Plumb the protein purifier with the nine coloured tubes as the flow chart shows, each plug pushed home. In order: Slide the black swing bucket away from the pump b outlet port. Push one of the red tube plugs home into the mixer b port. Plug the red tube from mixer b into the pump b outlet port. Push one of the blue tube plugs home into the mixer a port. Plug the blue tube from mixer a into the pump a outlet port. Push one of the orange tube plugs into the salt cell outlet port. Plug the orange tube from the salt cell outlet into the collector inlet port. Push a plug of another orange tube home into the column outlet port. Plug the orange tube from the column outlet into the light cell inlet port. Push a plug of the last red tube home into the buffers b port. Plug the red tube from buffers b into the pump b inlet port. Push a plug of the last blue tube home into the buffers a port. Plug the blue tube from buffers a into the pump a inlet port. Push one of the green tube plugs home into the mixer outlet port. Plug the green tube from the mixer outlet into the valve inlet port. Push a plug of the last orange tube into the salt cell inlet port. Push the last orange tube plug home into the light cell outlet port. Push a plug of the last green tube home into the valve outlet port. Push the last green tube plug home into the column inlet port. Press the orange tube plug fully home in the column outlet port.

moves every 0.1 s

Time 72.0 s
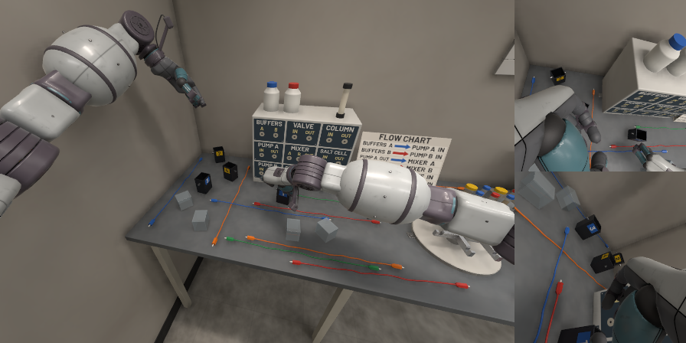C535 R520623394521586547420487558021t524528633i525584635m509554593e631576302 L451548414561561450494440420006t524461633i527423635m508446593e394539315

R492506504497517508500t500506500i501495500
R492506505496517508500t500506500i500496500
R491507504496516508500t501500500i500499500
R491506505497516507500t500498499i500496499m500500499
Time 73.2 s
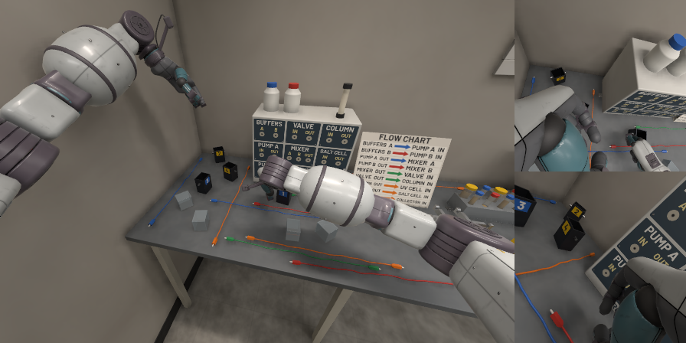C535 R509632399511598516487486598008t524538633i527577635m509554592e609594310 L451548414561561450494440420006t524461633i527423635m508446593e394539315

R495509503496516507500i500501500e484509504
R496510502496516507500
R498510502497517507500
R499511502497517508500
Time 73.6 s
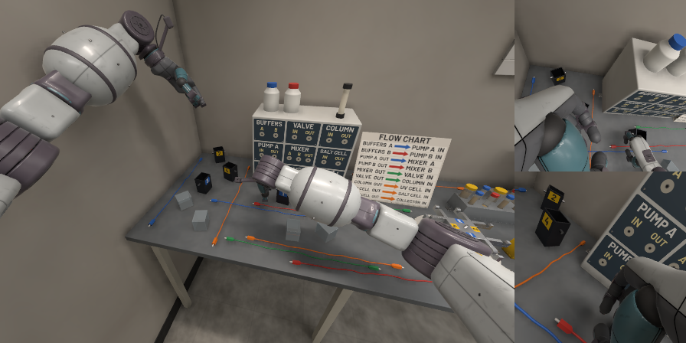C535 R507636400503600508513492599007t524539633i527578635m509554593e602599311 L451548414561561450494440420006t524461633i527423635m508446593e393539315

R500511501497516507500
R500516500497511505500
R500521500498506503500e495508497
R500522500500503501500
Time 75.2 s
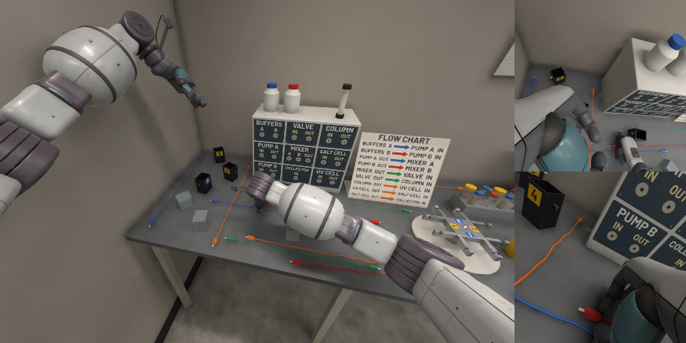C535 R504654400495600504531498595006t524540631i527577635m509554593e594609309 L451548414561562450494441420006t524461633i527423635m508446593e393539316

R501508501
Ri500496500
Rt500498502i500496500
Ri500496500
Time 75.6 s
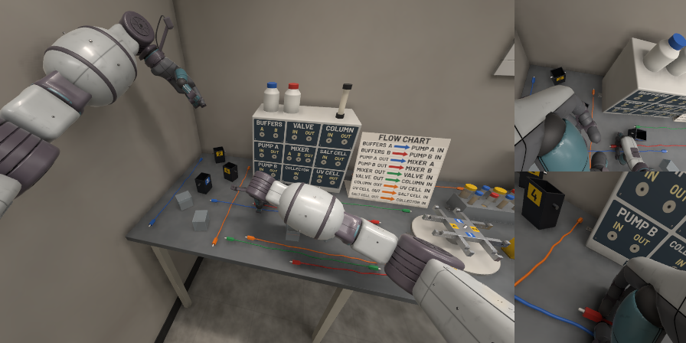C535 R504654400495600504531498595004t524539631i527572635m509554593e594609308 L451548414561561450494440420006t524461633i527423635m508446593e394539316

R501508500500500499500i500496500
Ri500496500
Ri500496501
Ri500496501
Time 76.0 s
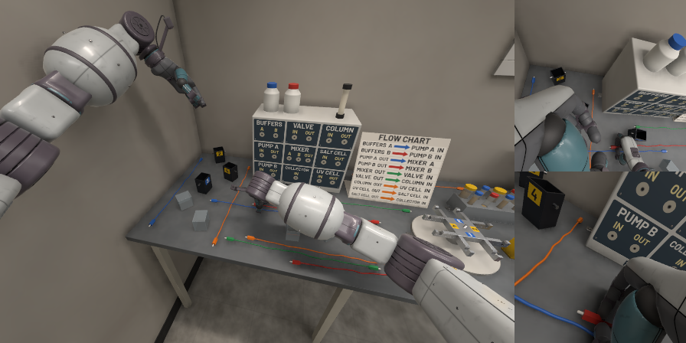C535 R504654400495600504531498595002t524539631i528567635m509554593e594609308 L451548414561561450494440420006t524461633i527423635m508446593e393539316

Ri500496500
R501508500i501496500
Ri501496499
Rt501505500i501497498m500500499
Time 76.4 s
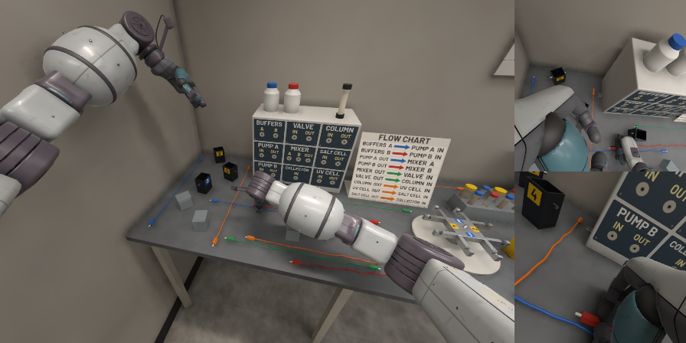C535 R504654400495600504531498595000t524539631i528563635m509554593e594609308 L451548414561561450494441420006t524461633i527423635m508446593e393539316

Rt502515496i502489493m500500496
Rt503523491i504482487
R501506502t503524490i504481486m500500496
R502502502t503522491i504482487m500500496e502497502
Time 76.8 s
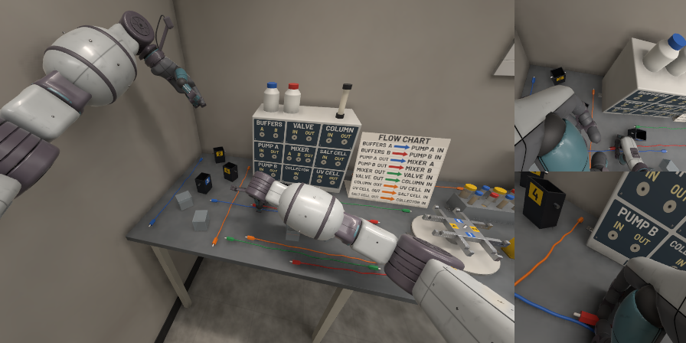C535 R504654400495600504531498595000t524544630i529561633m509554589e594609308 L451548414561561450494441420006t524461633i526423635m508446593e394539316

R502497502t503519492i504484489m500500496
R501490502t502516493i503485490m500500496
R500482501t502514494i503486491m500500496
R500475499t502512496i503489493m500500496
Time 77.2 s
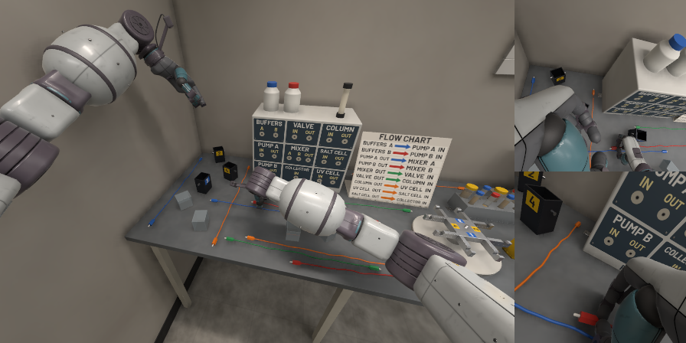C535 R504648400495600504531498595000t524545632i528562635m509555583e595606309 L451548414561561450494440420006t524461633i527423635m508446593e394539315

R500474499t501509497i502491494
R500483500t501506498i501493496m500501498e501491505
Rt501504499i501496497m500500501
Rt501503499m500500503
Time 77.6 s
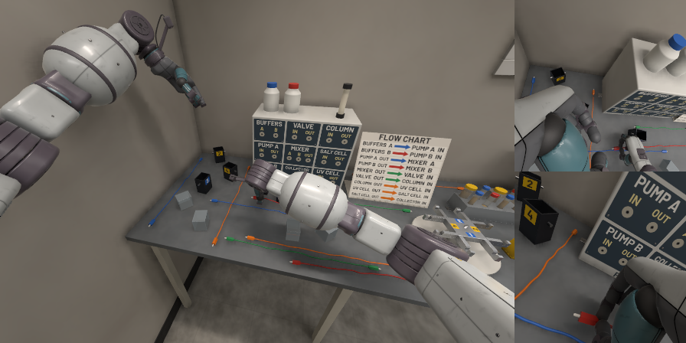C535 R504642400496600504531497595000t524544633i528562635m509555582e595604311 L451548414561561450494440420006t524461633i527423635m508446593e394539315

Rm500499504
Rm500500504
hold
R501496500500501501500m500500502
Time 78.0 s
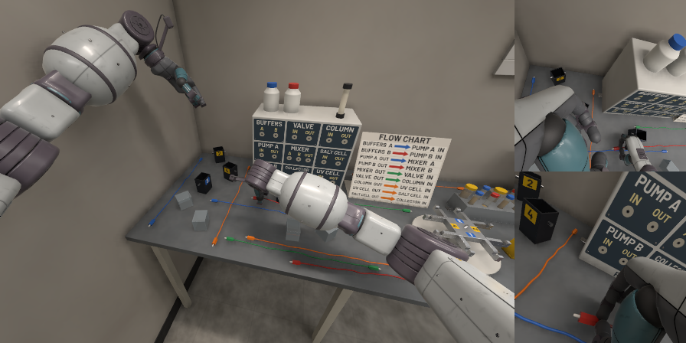C535 R504642400496600504531498595000t524544633i528562635m509555586e595604311 L451548414561561450494440420006t524461633i527423635m508446593e393539315

R505482500499503502500
R512471501498506505500
R523471501498510508500
R532479501497513511500e522497491
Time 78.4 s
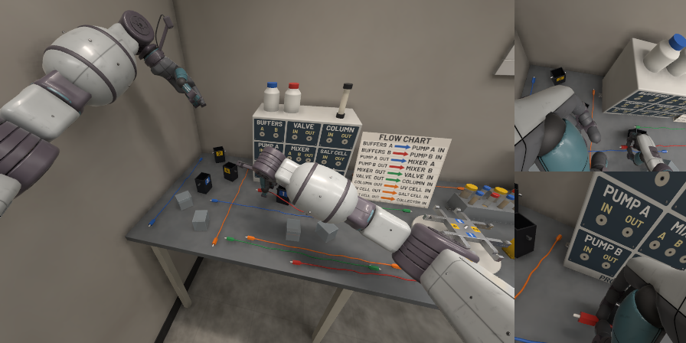C535 R511632400487599503541503591000t524544633i528562635m509554587e599602310 L451548414561561450494440420006t524461633i527423635m508446593e394539315

R537483501497514512500e525498488
R540485501497514511500e525499487
R539487500497514511500e523501486
R538486500497514512500e522501486
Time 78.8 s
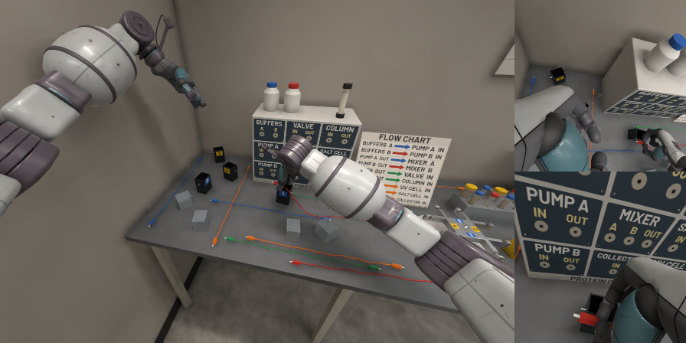C535 R524626400472596503556514582000t524544633i528562635m509554587e609602305 L451548414561561450494440420006t524461633i527423635m508446593e393539315

R537484500497514512500e521500486
R537482499497514511500e520499487
R536481497497514511500e518498487
R535480497497514511500e517498487
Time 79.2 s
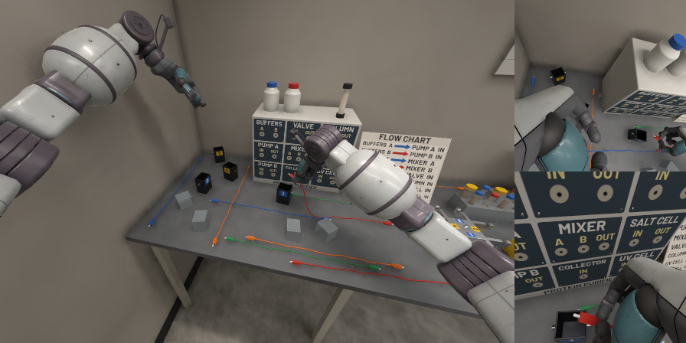C535 R539618400457590506568528568000t524544633i528562635m509554587e618602298 L451548414561561450494440420006t524461633i526423635m508446593e393539315

R534479496496514511500e516498488
R532479495496514512500e515498489
R531476495497514512500
R531475494497514511500
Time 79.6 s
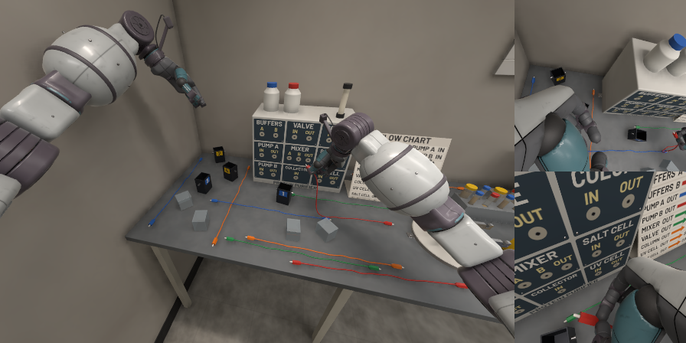C535 R555607398442580514575545549000t524544633i528562635m509554587e625601293 L451548414561561450494440420006t524461633i527423635m508446593e393539315

R530474493497514511500
R528473493497514511500
R527474494496514511500m500500501e516489492
R523476496496514511500e519482493
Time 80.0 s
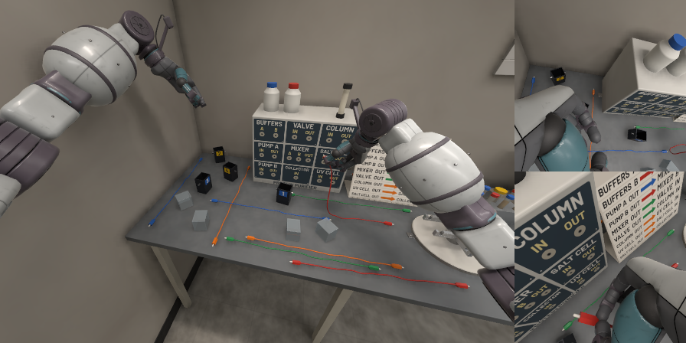C535 R565597396434572522575558533000t524544633i528562635m509554587e631599289 L451548414561561450494440420006t524461633i527423635m508446593e393539315

R510483502497514512500e508490498
R493496507497514512500m500500501
R478511510497514511500
R471520512497514511500
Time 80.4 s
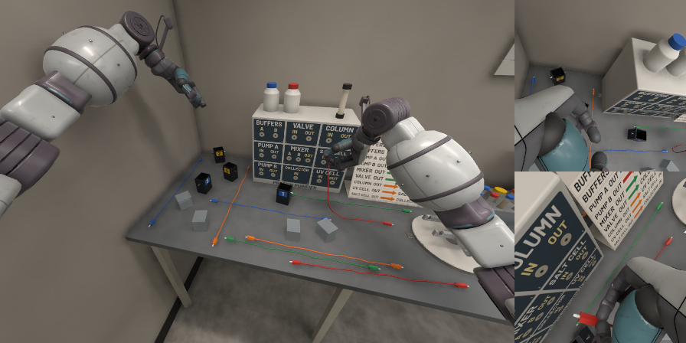C535 R562595399428560535567573513000t524544633i528562635m509554588e629600290 L451548414561561450494440420006t524461633i527423635m508446593e393539315

R468525511497514511500
R469524510497514511500
R470524509497514511500
R470524510498514512500
